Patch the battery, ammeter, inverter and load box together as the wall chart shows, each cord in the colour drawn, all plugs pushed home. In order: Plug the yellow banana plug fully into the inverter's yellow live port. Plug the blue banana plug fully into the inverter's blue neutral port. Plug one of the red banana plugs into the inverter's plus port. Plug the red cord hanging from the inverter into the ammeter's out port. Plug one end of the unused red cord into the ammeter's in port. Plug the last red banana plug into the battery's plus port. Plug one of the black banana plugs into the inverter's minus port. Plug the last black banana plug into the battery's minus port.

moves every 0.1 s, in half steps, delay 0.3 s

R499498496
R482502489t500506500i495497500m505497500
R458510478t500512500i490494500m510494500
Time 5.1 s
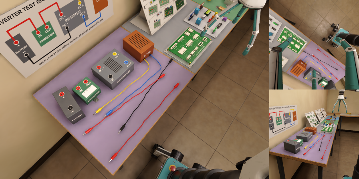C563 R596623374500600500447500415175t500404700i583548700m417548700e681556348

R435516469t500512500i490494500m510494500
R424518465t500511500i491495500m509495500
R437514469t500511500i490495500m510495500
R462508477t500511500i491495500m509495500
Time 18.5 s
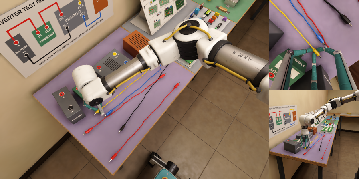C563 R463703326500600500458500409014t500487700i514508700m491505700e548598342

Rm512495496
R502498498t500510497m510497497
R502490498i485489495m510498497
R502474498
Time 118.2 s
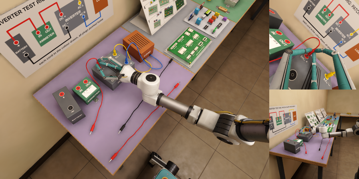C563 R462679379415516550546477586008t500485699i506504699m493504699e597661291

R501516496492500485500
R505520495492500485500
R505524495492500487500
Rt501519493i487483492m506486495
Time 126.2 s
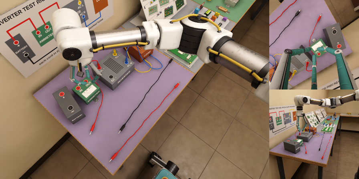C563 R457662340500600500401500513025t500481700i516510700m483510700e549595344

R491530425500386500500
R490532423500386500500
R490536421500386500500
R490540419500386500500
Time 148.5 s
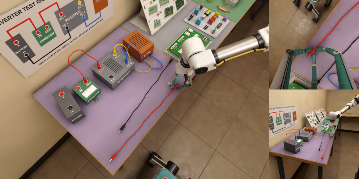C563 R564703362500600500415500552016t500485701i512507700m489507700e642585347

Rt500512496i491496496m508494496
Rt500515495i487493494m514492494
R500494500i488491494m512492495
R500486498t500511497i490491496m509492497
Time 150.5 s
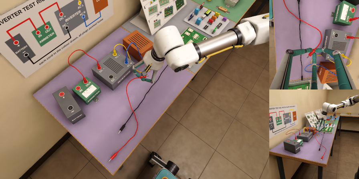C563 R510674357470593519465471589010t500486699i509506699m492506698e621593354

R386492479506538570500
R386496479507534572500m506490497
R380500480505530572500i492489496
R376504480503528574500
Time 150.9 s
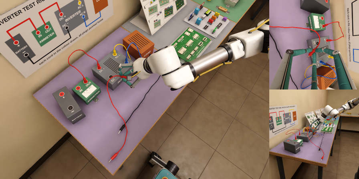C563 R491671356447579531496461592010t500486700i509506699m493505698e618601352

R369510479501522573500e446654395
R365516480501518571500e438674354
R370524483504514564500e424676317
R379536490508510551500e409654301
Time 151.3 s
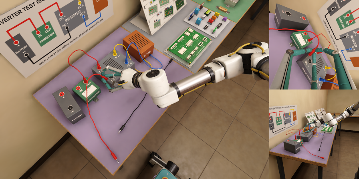C563 R466670353425549544531467589010t500486700i509505699m493505699e608627339

R398548493509506533500m505490497e405616312
R426552495507502517500e419576350
R455546497e442544396
R478530499t500512496i495491497m503492497e464522437
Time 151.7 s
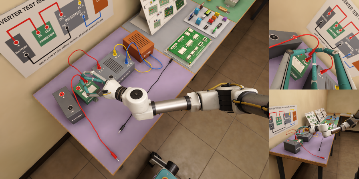C563 R444672351416522550545478586010t500486700i509505699m492505699e594653309

R490514500t500511497i496493498m501494498e480512461
R496504501e488508472
R498500498e493506479
Rt500512496e496504486
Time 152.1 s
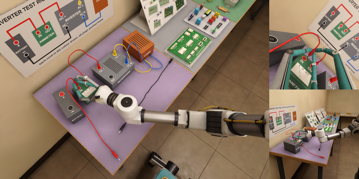C563 R438679351416519550546478586010t500485700i509505699m492505698e587659295

hold
hold
hold
R497500496498500502500e494504485
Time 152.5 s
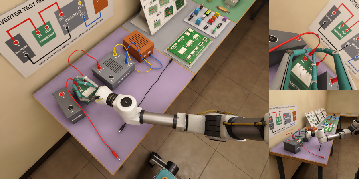C563 R438679351416519550546478586010t500486700i509506699m492505698e586660292

R497504494495500505500e487508470
R495510495495500505500e484508460
R496512499497502505500e482506462
R496512501e484504472
R498512502498500500500e489502481
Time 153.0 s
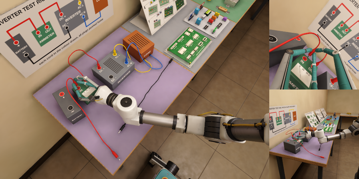C563 R438679351415519550546480586010t500486700i509506699m492505698e584661288

R504508497498500498500e495504482
R509508493497500494500e501504482
R509506491497500494500e504504485
Re503502491
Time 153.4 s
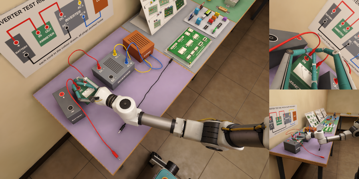C563 R437682351415518550547482586010t500486700i509506699m492505698e582662283

R503502495
hold
Rt500512496i495491497m503493499
Rt500514496i493490496m504492498
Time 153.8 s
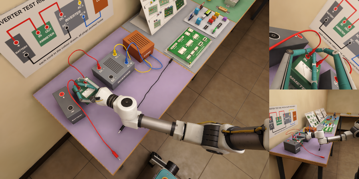C563 R438683350416521550547482587011t500486700i509506699m492505698e582662281

R500498498498500498500t500519493i487486493m510488495
R500502498497500494500t500521492i485484492m513487493
R500506498494500489500
R500512498492500485500t500517494i487485493m509488495
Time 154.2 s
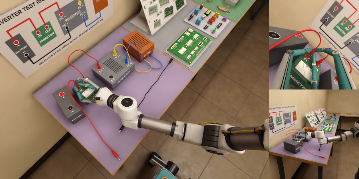C563 R438683350416521550547482587010t500486700i509506699m492505699e583662282

R501516496492500485500t500519493i485484492m511487494
R501518496492500487500
R501514496494500489500
hold
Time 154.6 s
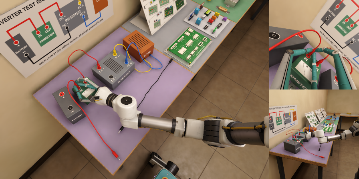C563 R438684350417527549546482587009t500486700i509505699m493504698e584660291

Rm509486494
hold
hold
R500502498497500496500t500514495i488487494m506491496
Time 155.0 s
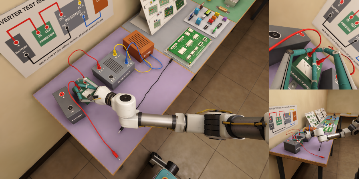C563 R438685350418532548545483588009t500486699i510506699m494505698e585659294

R498492500495500491500t500505499i496496499m502496499
R494482503484502476500t500499500i501500500m499500500
R492478503476500459500t500499500i501501500m499501500e472448607
R488472504465500445500t500499500i502501500m499501500e436434611
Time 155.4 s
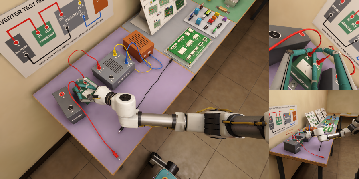C563 R438685350419533548545483588009t500486699i510506699m494505698e585659295

R486470504454500424500t500499499i503502500m498501500e382420593
R482468501446498411500t500497499i505503500m494503500
R477466495444496407500m493503500
R477466495444496413500i503502501m494503501
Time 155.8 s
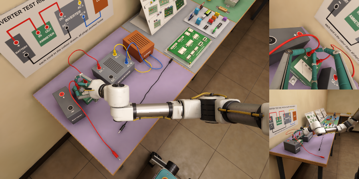C563 R438684352433562541542486590015t500481700i511507699m492506699e575650311

R483470492453496428500
R489478494463498445500t500501500
R493486495473498457500m499500500
R494490499479500465500t500501500
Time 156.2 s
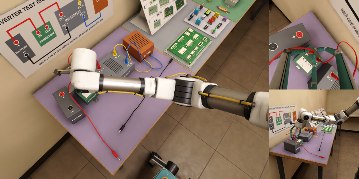C563 R437683351468593520536493593025t500480699i516509699m485509699e551635317

R494492501483500470500
R496492501489502479500
hold
Rt500501501
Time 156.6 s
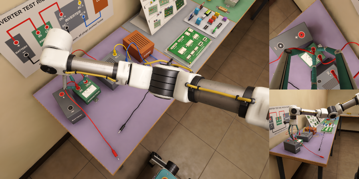C563 R436681350495600502534499594025t500481699i516510700m484509699e525611314

R504496497500500500500
R504498497
hold
Rt500499499
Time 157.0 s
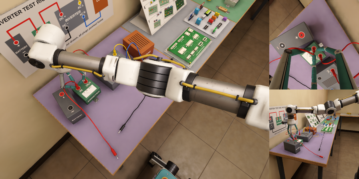C563 R436681350500600500534500594024t500482700i516510700m484509699e520605311

hold
Rt500504500i497498500m502499500
Ri495497500m504498500
Rt500505500i495497500
Rt500506500i495497500m504498500
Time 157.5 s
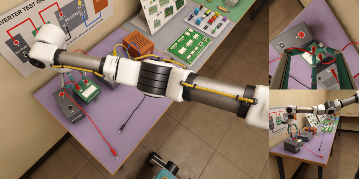C563 R436681350500600500534500594023t500482699i515509700m484509699e521605312

Rt500506500i495497500m504497500
Rt500505500i495497500
Rt500506500i495497500m504498500
Rt500501500i495497500m504498500
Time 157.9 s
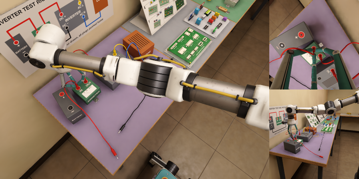C563 R437681350500600500534500594009t500490700i509505700m489506699e521605312

Rt500503499i497498499m502499499
Rt500511496i487492494m512492495
Rt500520492i477486488m522487489
Rt500524489i471483484m528484485
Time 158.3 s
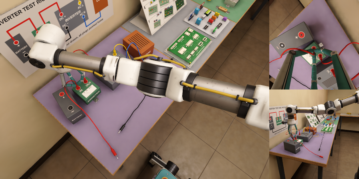C563 R436681350500600500534500594004t500492700i505504701m491505700e521605312

R503498495m528484486
R503506495
R503514495
R503524495
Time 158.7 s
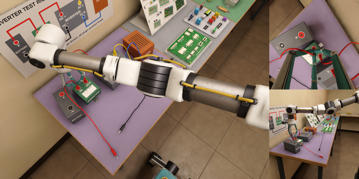C563 R436681350500600500534500594000t500494699i504503700m493505699e521605312

R503534495
R503538495
R503540495
hold
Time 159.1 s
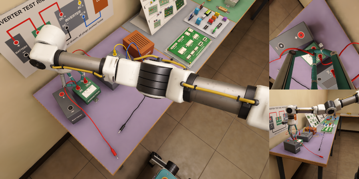C563 R436682350500600500534500594000t500494699i503503699m492505699e519604310

R505540495t500519493i478486489m523486490
Rt500513496i485490493m517490494
Rt500510497i489493495m512492497
Rt500511497i488492495m514492497
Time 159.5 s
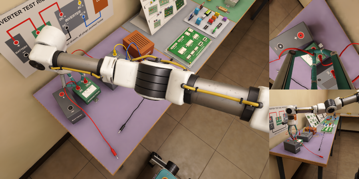C563 R436683350499600501534499594000t500494699i503503699m492505698e517602309

Rt500512496i487491495m516491495
R505534495t500512496i487491495
R504516497t500506498i493494497m511494497
R500496498t500495500i505501500m501499500
R500480498t500488500i513506501m494504501
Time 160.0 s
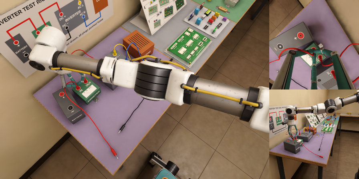C563 R436683350499600501534499594001t500494699i503503698m491505698e517602309

R500462498t500487501i514507502m492505502
R501432496m492505501
R505410493500496500500i503502500m497501500e517490530
R513400478500478500500
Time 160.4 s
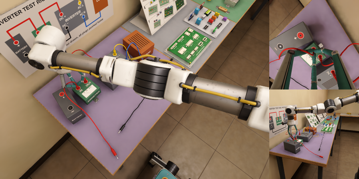C563 R436682351500600500534500594015t500486699i511506699m488507699e518602310

R522402460500456500500m501499500
R533424438500428500500t500501500
R541448425500406500500
R544470418500392498500
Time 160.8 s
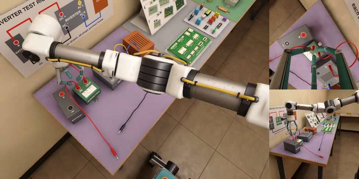C563 R436668349500600500528500596027t500480700i516509699m483510699e523604316

R543484421500388498500e550522539
R539494423500386498500e554492561
R538500428500386498500e556460578
R538506430498386498500e550444577
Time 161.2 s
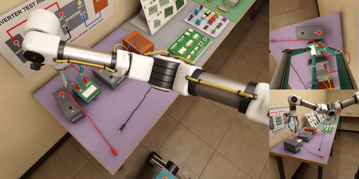C563 R443660338499600501475499597025t500481700i516509699m483509700e532612321

R538510432497386496500e541454559
R539512434497386496500e532474538
R535512434498386498500e526490524
R533512436498386498500
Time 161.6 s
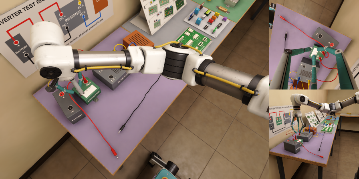C563 R449660327499600501421499561025t500481700i516510699m483509700e540606333

R531512439498386498500
R533514440498386498500
R531514439498386500500
R531516439500386500500
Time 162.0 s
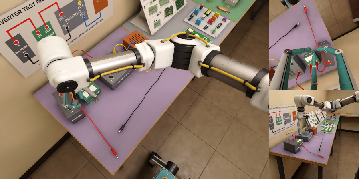C563 R455662316500600501400500499025t500481700i516510699m483509700e544604337

R531516439500386500500
R533518438500384500500
R533520438500384498500
R533522436500386498500e505490507
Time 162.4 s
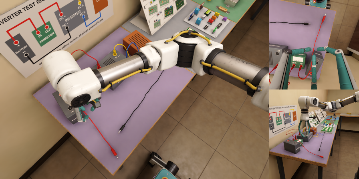C563 R460665308500600500417500445025t500481700i516510699m483509700e546604338

R533522436500386500500
R535526434500386500500
R536528432500386500500
R538532430500386500500
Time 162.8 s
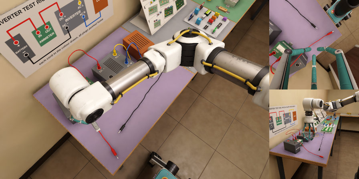C563 R467669297500600500476500403025t500481700i516510699m483509700e547603340

R539536425500386498500
R542544419500390498500
R544550417500400500500
R538554428498430500500
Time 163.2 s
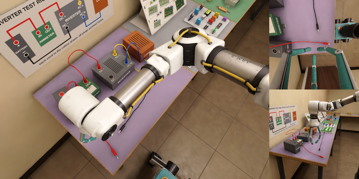C563 R473674286500600500541500409025t500481700i516510699m483509700e547603339

R530554445
R519540465
R511524480500496500500
R504510489
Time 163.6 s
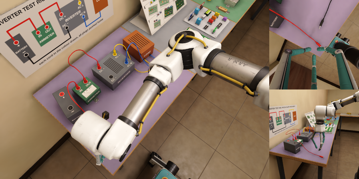C563 R480682274500600500581500441025t500481700i516510699m483509700e545606337

hold
hold
hold
R504526516
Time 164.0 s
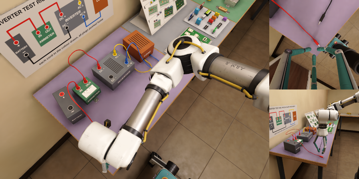C563 R482687270500600500583500444025t500481700i516510699m483509700e545608336

R509554531
R510572537
R508570529
R504554516
